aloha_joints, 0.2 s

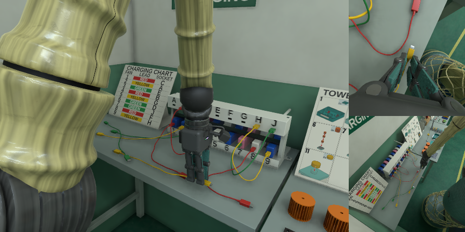R joints 159 7 -2 138 -27 -23 117, 494 -276 50, -1 -7 -100, -99 11 0, 12. Torso joints 500. Base. Camera -48 -472 435, 84 42 -34, 46 -89 2
[2.771, 0.123, -0.039, 2.409, -0.469, -0.394, 2.036, 0.11, 0.500, 0.000, 0.000, 0.000]

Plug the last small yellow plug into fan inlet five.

[2.816, 0.182, 0.004, 2.379, -0.561, -0.488, 1.905, 0.07, 0.501, 0.000, 0.000, 0.000]
